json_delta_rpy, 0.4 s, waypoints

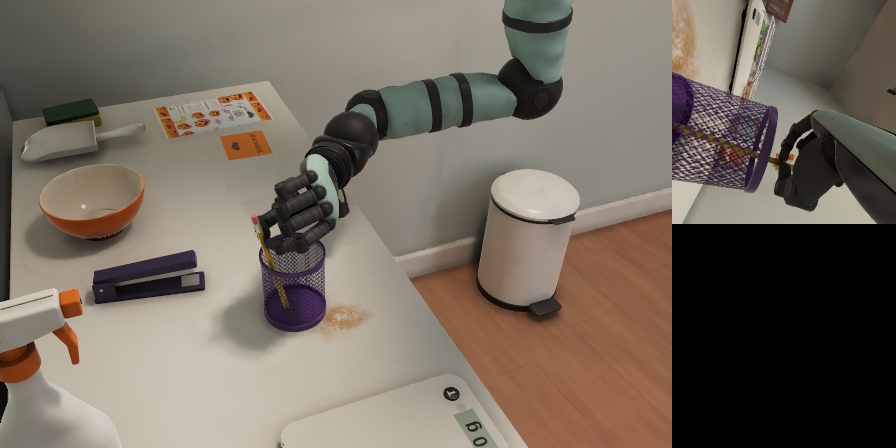R 190 -424 956, 25 -95 -17, 94 19 29, 0, tips 15 37 108, 21 54 110, 5 45 64, -12 42 58, -28 39 53. Base. Camera 785 -536 1430, -76 26 -60, 33 94 0

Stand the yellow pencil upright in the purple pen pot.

{"arm": {"position": {"x": -3.2, "y": 12.1, "z": 3.0}, "grip": 0.10, "thumb": {"thumb_x": 0.9, "thumb_y": -9.8, "thumb_z": 1.0}, "index": {"index_x": 1.1, "index_y": 10.4, "index_z": 0.0}, "middle": {"middle_x": 0.0, "middle_y": -1.0, "middle_z": 7.1}, "ring": {"ring_x": 0.0, "ring_y": -1.0, "ring_z": 5.1}, "little": {"little_x": 0.0, "little_y": -1.0, "little_z": 4.1}}, "base": {"forward": -0.1, "left": 0.0, "turn_left": 0.0}}
